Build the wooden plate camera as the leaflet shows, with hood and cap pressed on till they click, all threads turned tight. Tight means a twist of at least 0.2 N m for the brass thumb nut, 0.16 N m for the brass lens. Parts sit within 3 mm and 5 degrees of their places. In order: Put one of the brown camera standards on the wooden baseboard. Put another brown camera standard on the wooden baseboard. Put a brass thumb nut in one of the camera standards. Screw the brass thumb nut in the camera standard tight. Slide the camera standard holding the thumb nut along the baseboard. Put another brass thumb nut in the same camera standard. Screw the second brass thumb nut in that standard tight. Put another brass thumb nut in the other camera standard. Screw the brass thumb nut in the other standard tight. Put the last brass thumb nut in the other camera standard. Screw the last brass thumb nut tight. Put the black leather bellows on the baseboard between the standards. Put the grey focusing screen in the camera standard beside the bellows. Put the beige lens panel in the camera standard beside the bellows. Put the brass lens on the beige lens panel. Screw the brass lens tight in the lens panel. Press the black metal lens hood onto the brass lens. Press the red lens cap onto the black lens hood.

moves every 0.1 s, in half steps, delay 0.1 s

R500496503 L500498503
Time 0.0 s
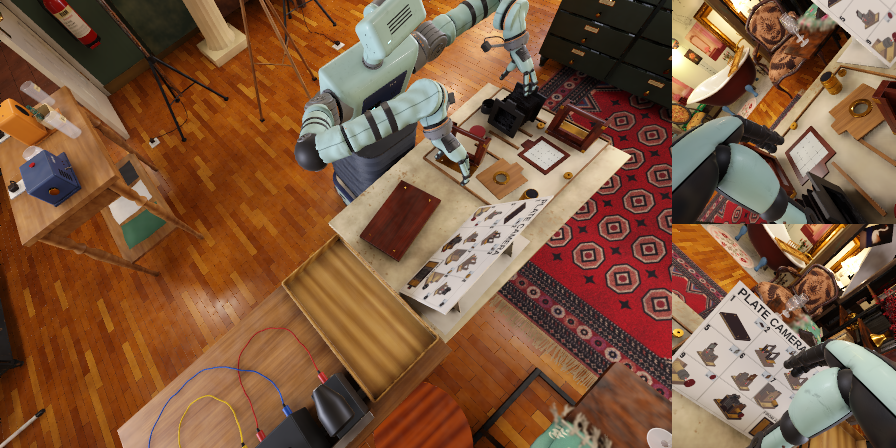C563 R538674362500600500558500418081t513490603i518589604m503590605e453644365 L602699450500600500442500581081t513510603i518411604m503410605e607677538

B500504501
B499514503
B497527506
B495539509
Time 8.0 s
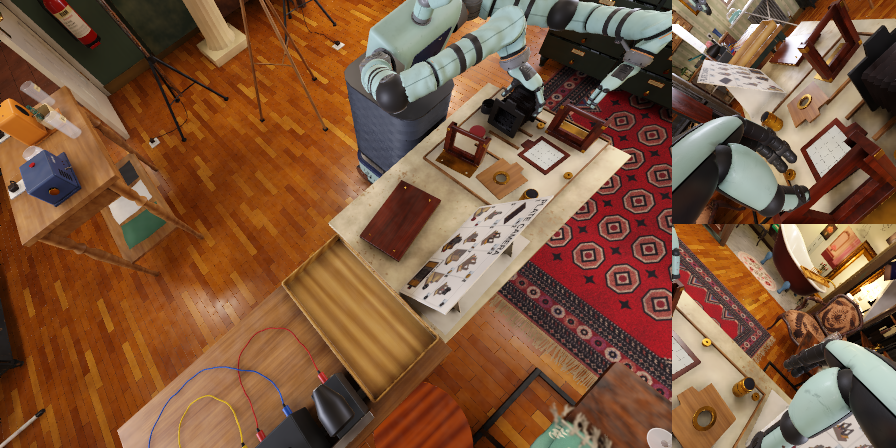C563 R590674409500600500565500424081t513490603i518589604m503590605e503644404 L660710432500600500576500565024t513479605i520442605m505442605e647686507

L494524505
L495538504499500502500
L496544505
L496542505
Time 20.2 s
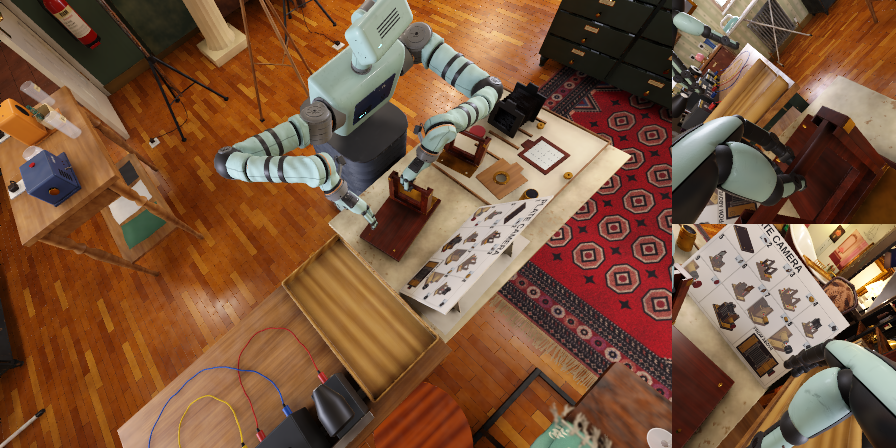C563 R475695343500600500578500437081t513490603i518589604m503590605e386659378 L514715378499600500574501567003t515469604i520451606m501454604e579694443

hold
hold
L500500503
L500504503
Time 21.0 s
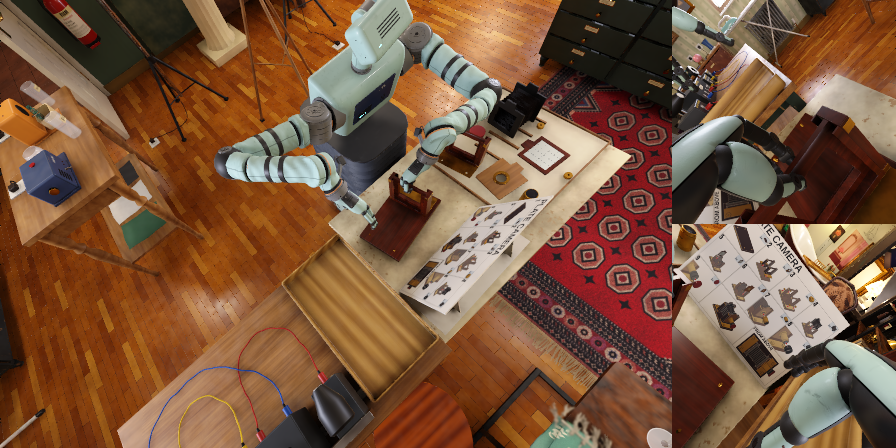C563 R475695343500600500578500437081t513490603i518589604m503590605e386659378 L514717377499600501575500566003t515469604i520451606m501454604e579696443

L499504502
L499500502
hold
hold
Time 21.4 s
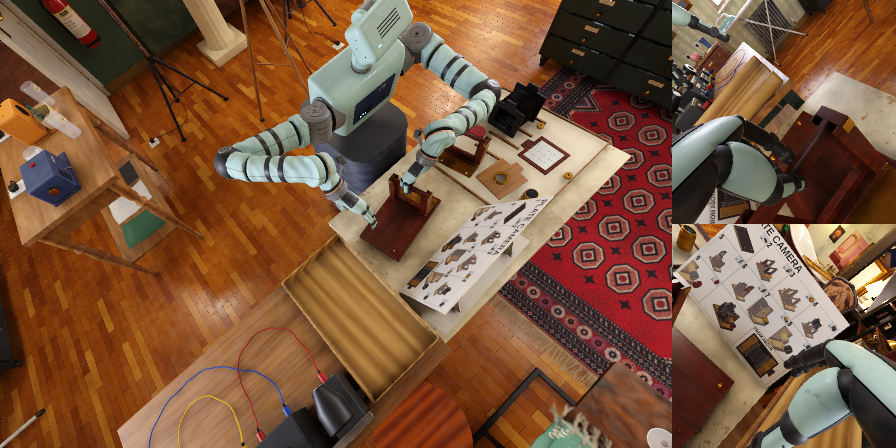C563 R475695343500600500578500437081t513490603i518589604m503590605e386659378 L514719377500600501575499566003t515469604i520451606m501454604e578697443

L499500504t501485494i499507497m502506497
Lt500499500i500501500m500501500
Lt500501500i500499500m500499500
Lt500501500i500498500m499498500
Lt500501500i500498500m499498500
Lt500502499i500497500m499497500
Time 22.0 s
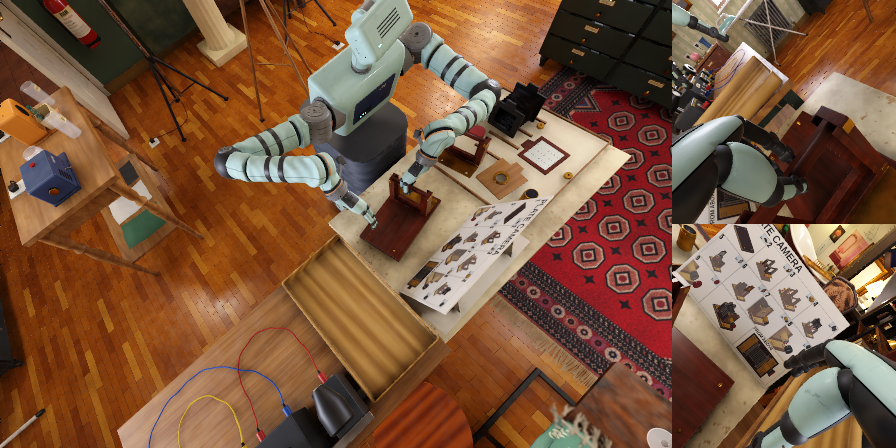C563 R475695343500600500578500437081t513490603i518589604m503590605e386659378 L513719377500600501575499566008t515472605i520449606m500453604e578697443

Lt499509499i500493500m501490501
Lt498512499i500492500m503489501
Lt498508500m504492501
Lt499503500m503496500
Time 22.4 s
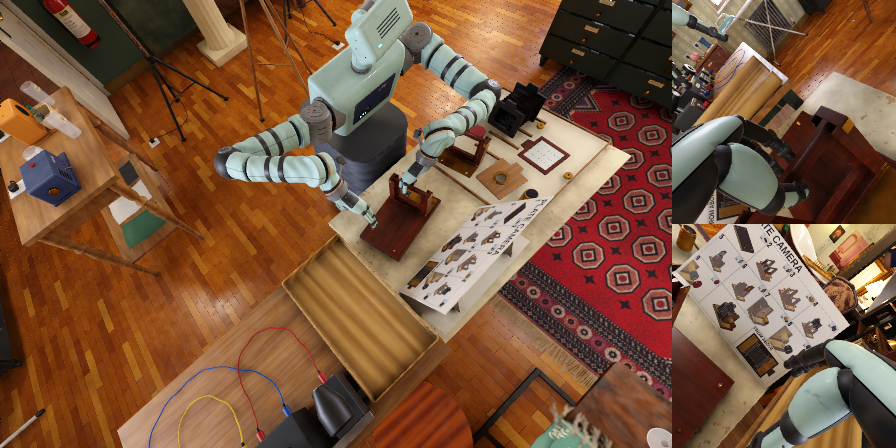C563 R475695343500600500578500437081t513490603i518589604m503590605e386659378 L513719377500600501575499566018t515476604i520445606m500447605e578697443

Lm503498500
Lt499499500m502499500
L500486503
L500466503
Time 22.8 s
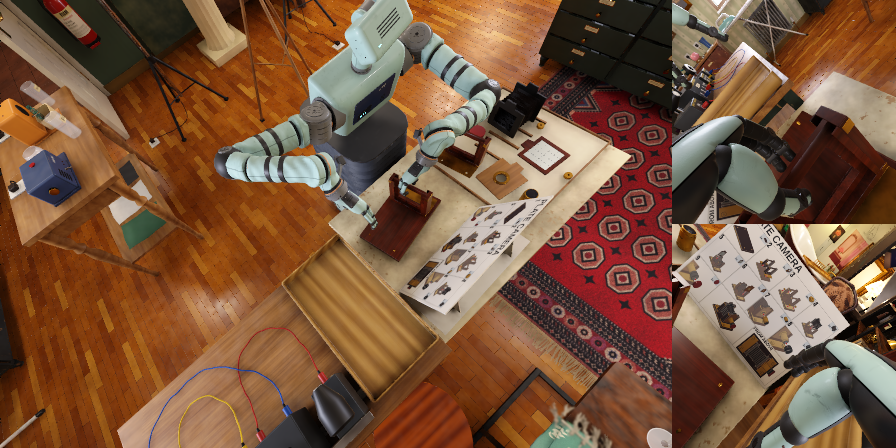C563 R475695343500600500578500437081t513490603i518589604m503590605e386659378 L513719377500600501575499566029t513482604i520440606m505440605e578697443

L500454503
L500456503
L500470503
L500486503
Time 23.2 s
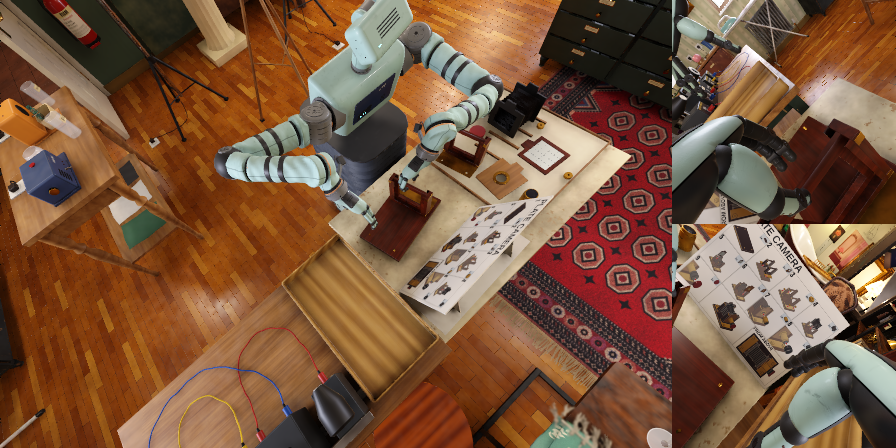C563 R475695343500600500578500437081t513490603i518589604m503590605e386659378 L513712377500600501575499566028t513481604i520440606m505440605e578691442

hold
hold
L516480515500498500500i500502499
L534464531500496500500t500499500m500501500
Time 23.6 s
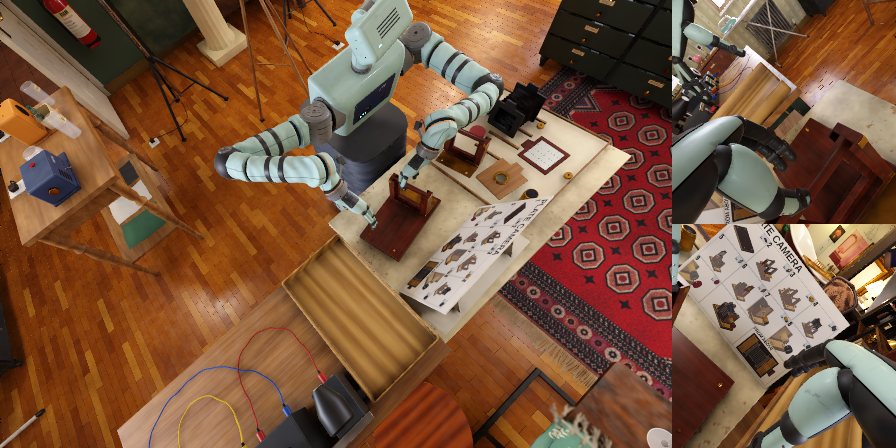C563 R475695343500600500578500437081t513490603i518589604m503590605e386659378 L513710377500600501575499566028t513481604i520440606m505440605e578690442

L551462548500496500500i500501500
L564470561500496500500
L572482567500496500500
L576490569500496500500e555508574
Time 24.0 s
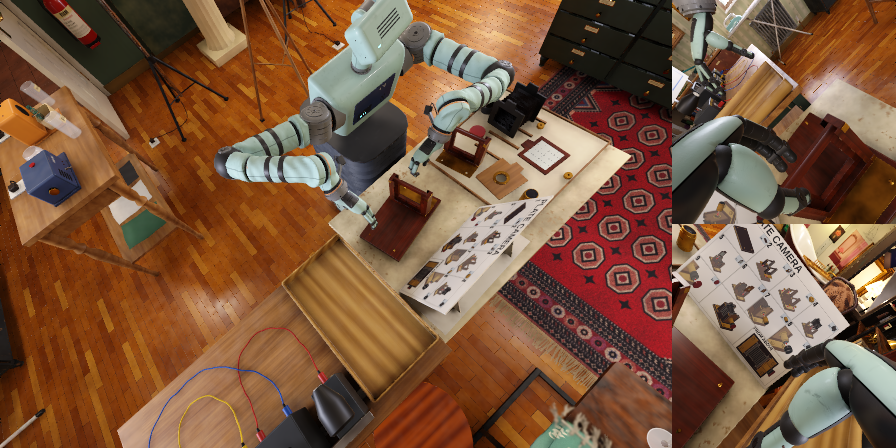C563 R475695343500600500578500437081t513490603i518589604m503590605e386659378 L524704387500600501573500569026t513480604i520442605m505441605e588686451

L576494569500496500500e550512577
L576496569501496498500e543508582
L576498569503496500500
L576498569503496500500
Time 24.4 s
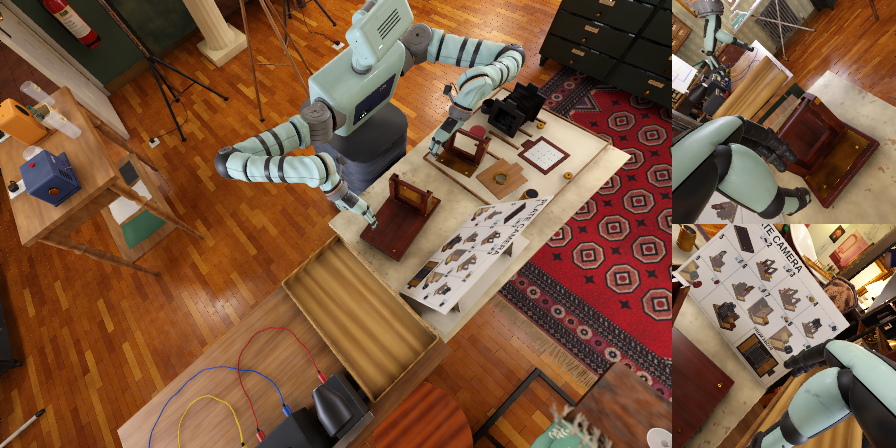C563 R476695343500600500578500437081t513490603i518589604m503590605e386660378 L538703399499600499571501571026t513480604i520442606m505441605e599688469

L576502569501496498500
L576504569501496498500
L572512564503496500500
L564518558503496500500
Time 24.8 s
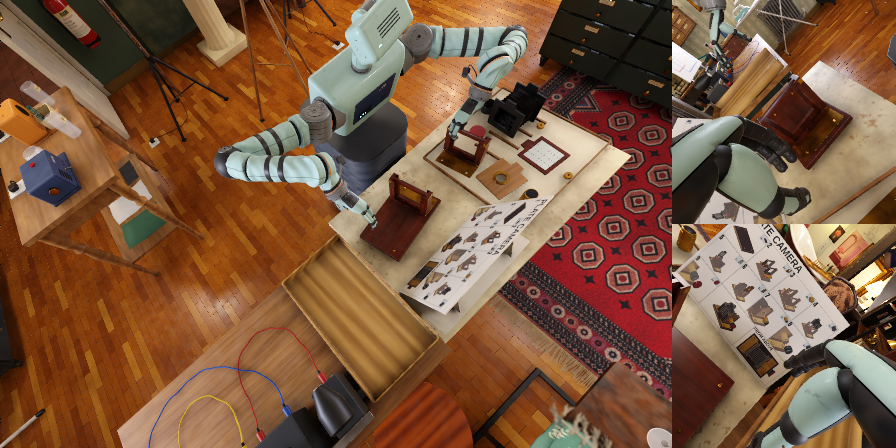C563 R476695343500600500578500437081t513490603i518589604m503590605e386659378 L557703416500600499568500573026t513480604i520442606m505441605e605688491

L548522546501496498500
L533524532500496500500e498518546
L517514518
L505504506
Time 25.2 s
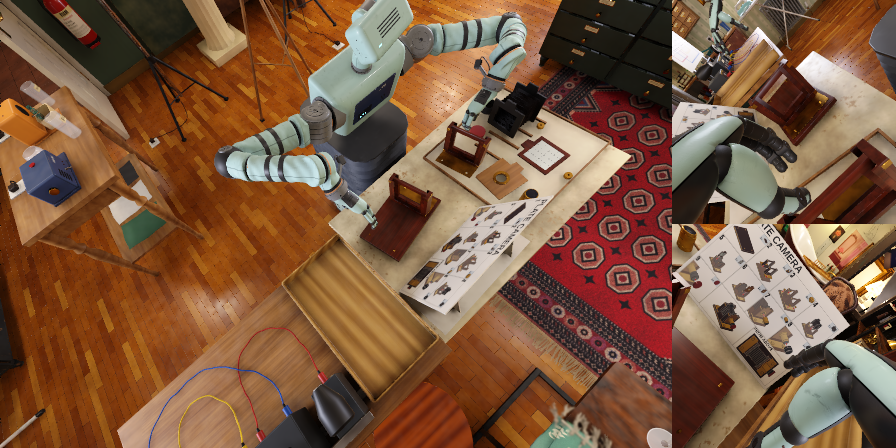C563 R476695343500600500578500437081t513490603i518589604m503590605e386660378 L568708426500600499565501576026t513480604i520442606m505441605e605690507

L502498501501500498500
hold
L498500503
L498516503
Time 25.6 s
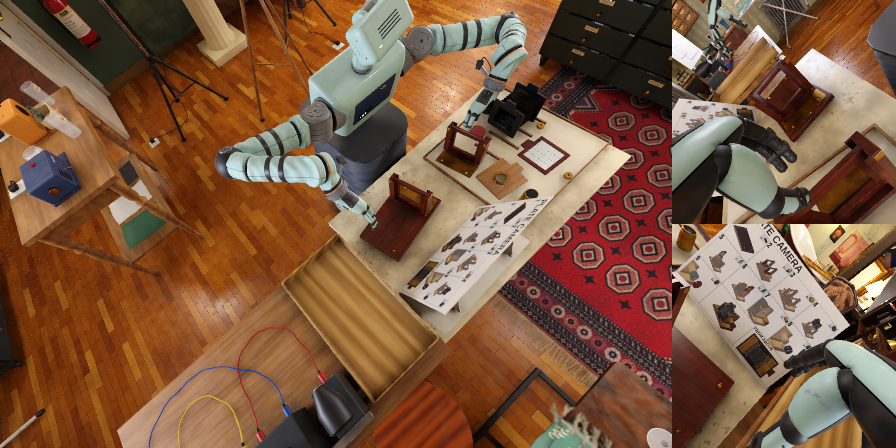C563 R476695343500600500578500437081t513490603i518589604m503590605e386660378 L569709427500600500565500576026t513480604i520442606m505441605e605691508

L499534502
L499542502
L498544503
L498538503
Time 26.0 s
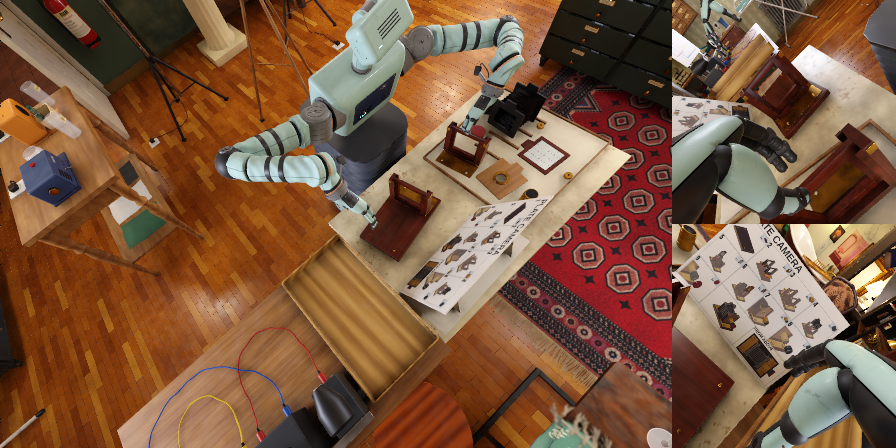C563 R476695343500600500578500437081t513490603i518589604m503590605e386660378 L568716427500600500565500576026t513480604i520442606m505441605e605695509

L499530502
L499516502
hold
hold
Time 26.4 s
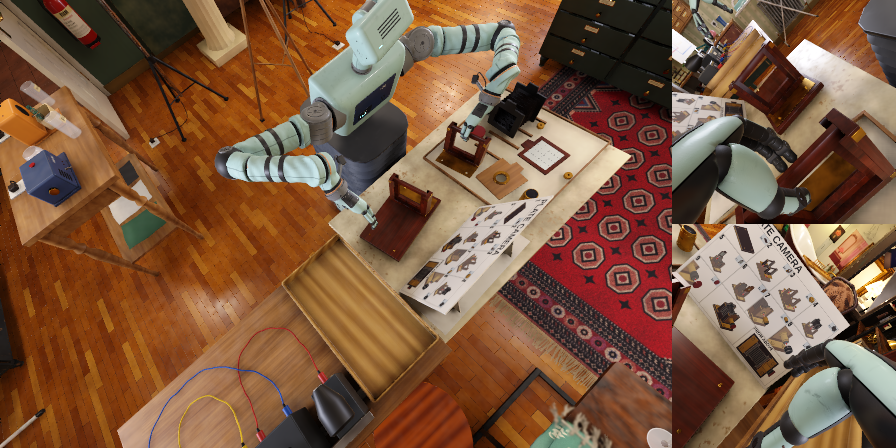C563 R476695343500600500578500437081t513490603i518589604m503590605e386660378 L568723427500600500565500576026t513480604i520442606m505441605e604699510

L500496503
Lt500498500i500504500m500503500
Lt500496500i500506500m500505500
Li500506500m500505500
Lt500496500i500506500m500505500
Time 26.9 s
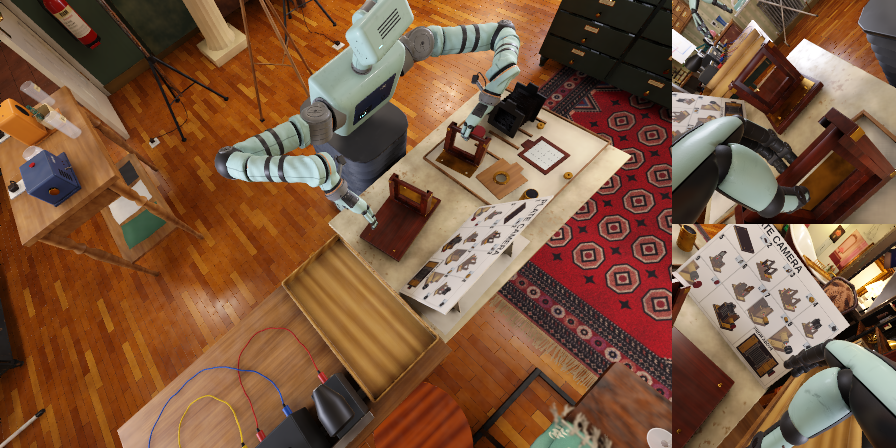C563 R476695343500600500578500437081t513490603i518589604m503590605e386660378 L568723427500600500565500576020t513478604i520446606m505445605e604699511

Lt500496500i500506500m500505500
Li500506500m500505500
Lt500496500i500501499m500505500
Lt500496500m500505500
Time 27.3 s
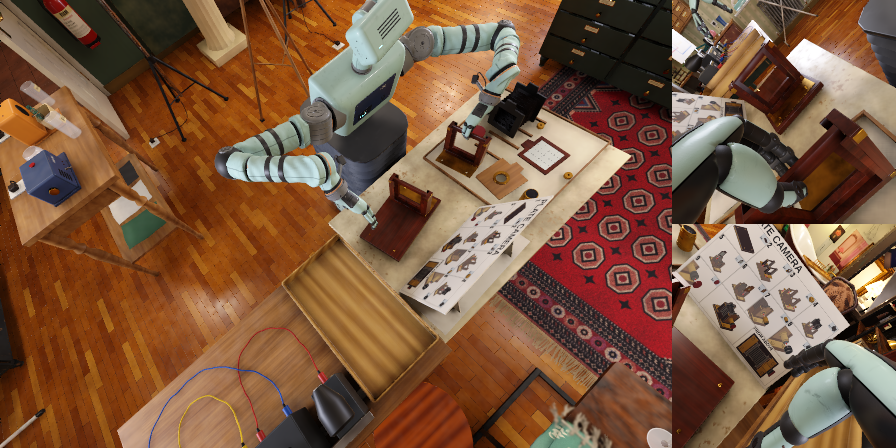C563 R476695343500600500578500437081t513490603i518589604m503590605e386660378 L568723427500600500565500576010t513474604i521452606m505451605e604699511

Lt500496500m500505500
Lt500496498i499504499m500503498
Lt501485494i498509497m499508495
Lt503475489i497514495m499512492
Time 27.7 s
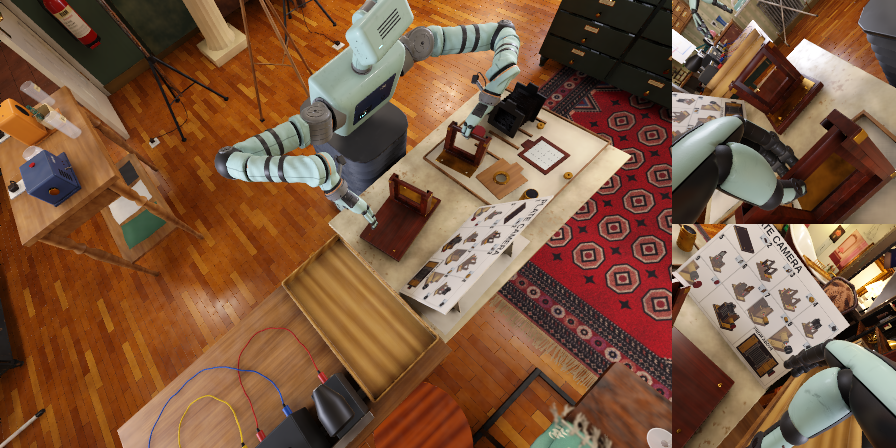C563 R476695343500600500578500437081t513490603i518589604m503590605e386660378 L568723427500600500565500576007t513472604i520452605m506453606e604699511

Lt503473487m499513492
Li497513495
hold
hold
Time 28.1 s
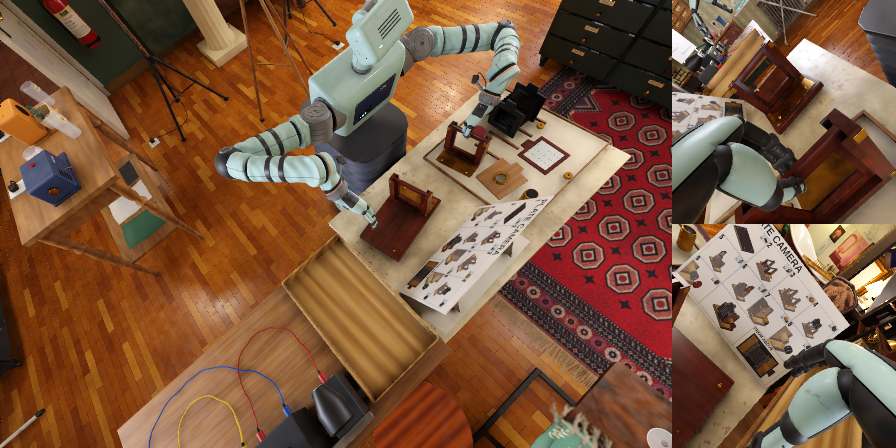C563 R476695343500600500578500437081t513490603i518589604m503590605e386660378 L568723427500600500565500576004t513470604i519454605m508454605e604699511

hold
Lt505474488
hold
hold
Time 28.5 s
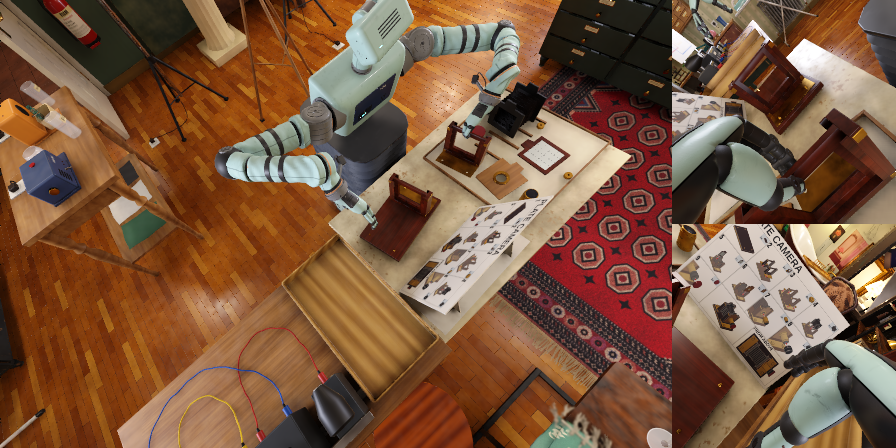C563 R476695343500600500578500437081t513490603i518589604m503590605e386660378 L568723427500600500565500576004t514470604i519454605m508454605e604699511

Lt503474488
hold
Lt502474488
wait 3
L499466502
L500438503
L500432503
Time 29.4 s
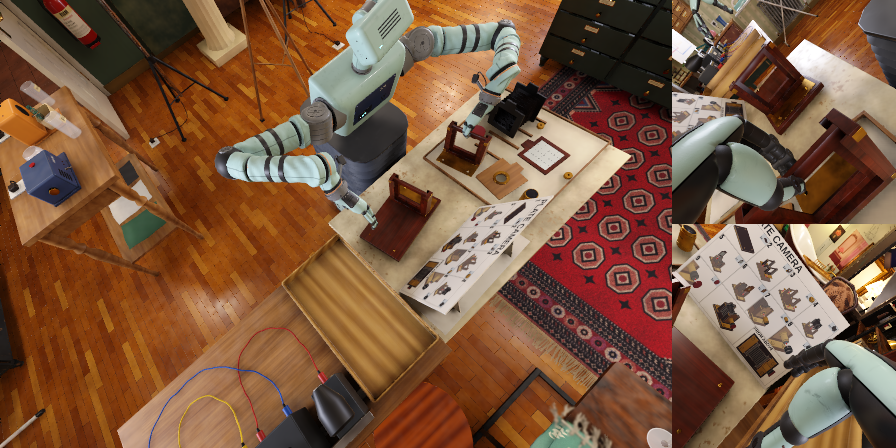C563 R476695343500600500578500437081t513490603i518589604m503590605e386660378 L568720427500600500565500576004t513470604i519454605m508454605e604697510

L499438502
L499462502
L499486502
hold
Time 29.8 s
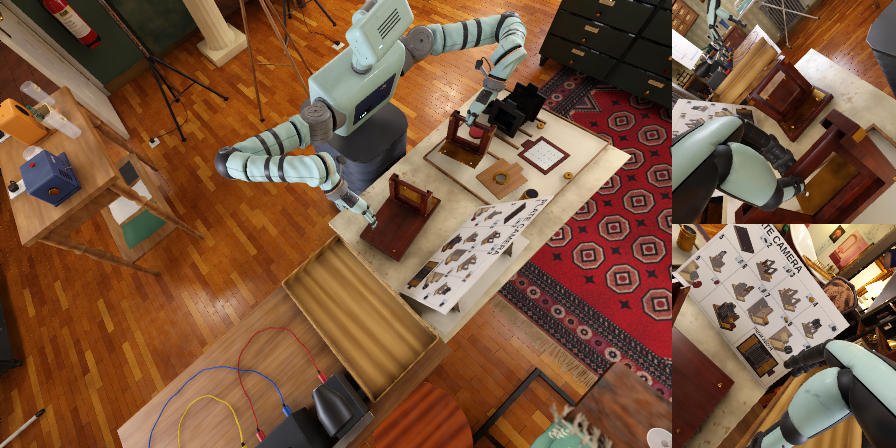C563 R476695343500600500578500437081t513490603i518589604m503590605e386660378 L568709427500600500565500576004t513470604i519453605m508454605e605690509

hold
hold
hold
hold
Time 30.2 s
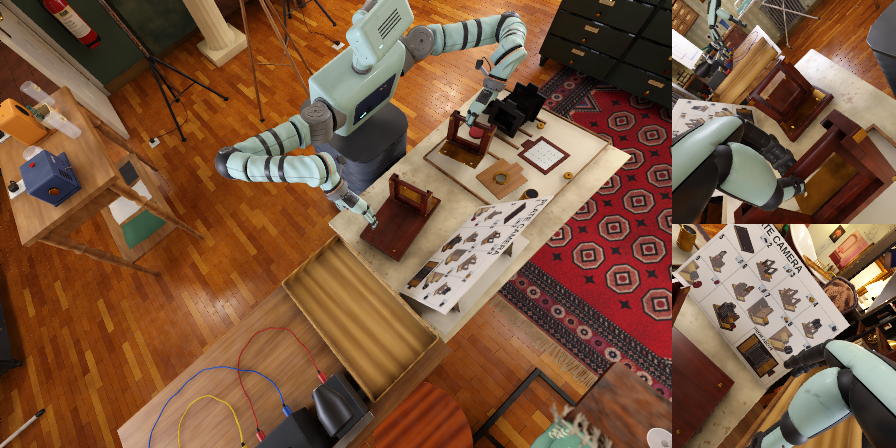C563 R476695343500600500578500437081t513490603i518589604m503590605e386660378 L569709427500600500565500576004t513470604i519453605m508454604e605690509

L497496500
hold
hold
hold
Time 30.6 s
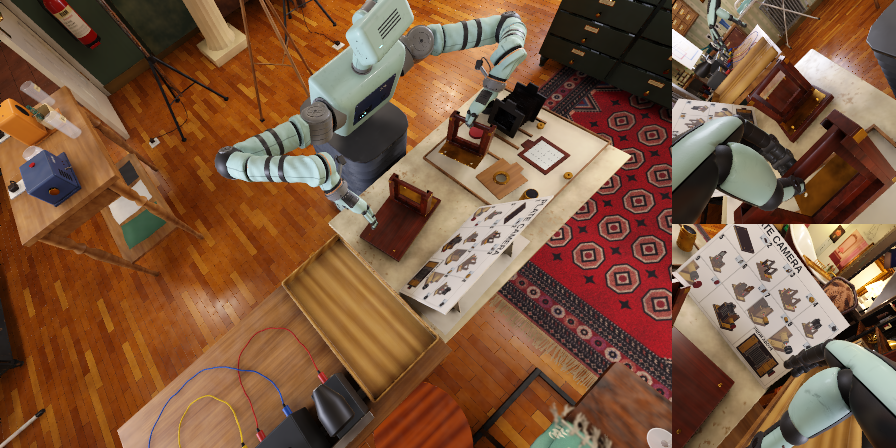C563 R476695343500600500578500437081t513490603i518589604m503590605e386660378 L568709427500600500565500576004t513470604i519453605m508454604e605690508

B500495500
B500483500
B500470501
B501465501
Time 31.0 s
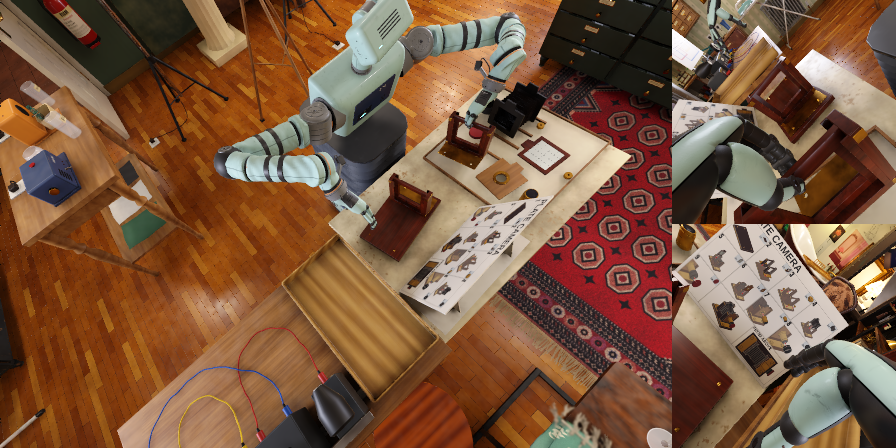C563 R474694342499600500578500437081t513490603i518589604m503590605e384660376 L567709426499600500565501576004t513470604i519453605m508454604e603690506

B501471501
L500496503 B500485500
hold
hold
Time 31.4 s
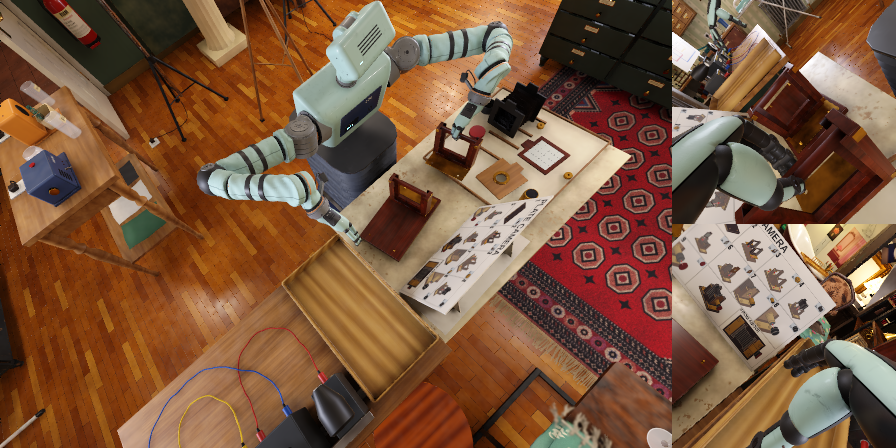C563 R463696331501600501578500437081t513490603i518589604m503590605e375660368 L556709415501600501565499576004t513470604i519453605m508454604e594690499

hold
hold
hold
hold
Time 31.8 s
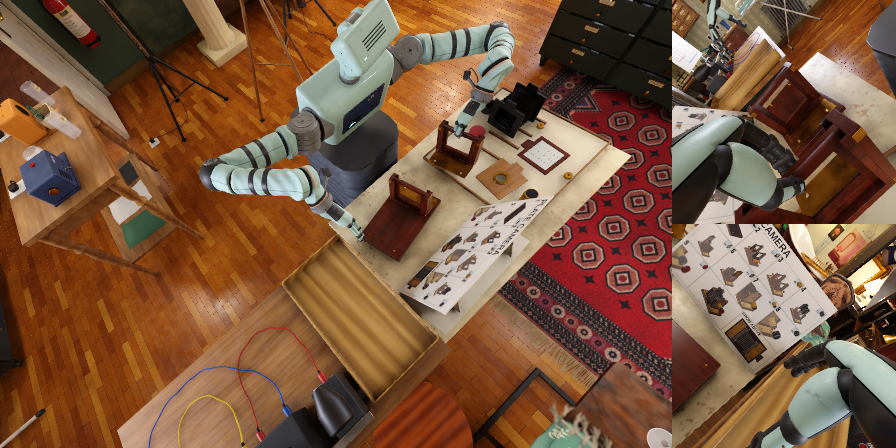C563 R465694334500600500578500437081t513490603i518589604m503590605e375660368 L558709418500600500565500576004t513470604i519453605m508454605e594690499

hold
hold
L500464503
L499432502
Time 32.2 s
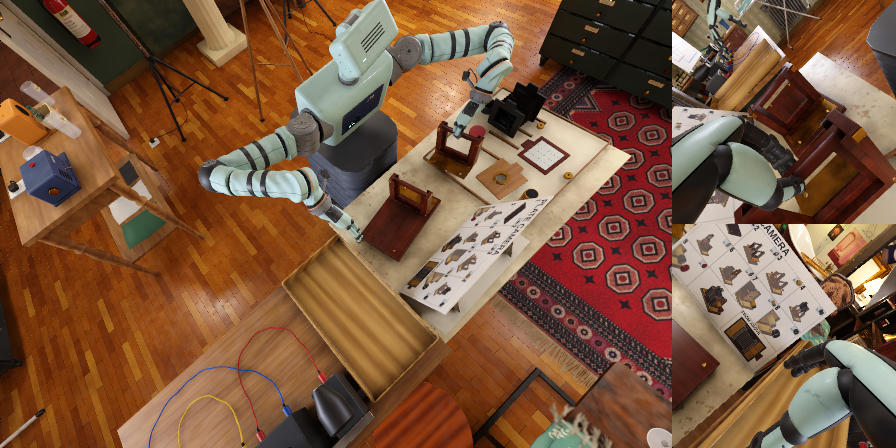C563 R465695333500600500578500437081t513490603i518589604m503590605e375660368 L557709417500600500565500576004t513470604i519453605m508454605e594690499

L496408502
L496394499
L490388493
L479394484
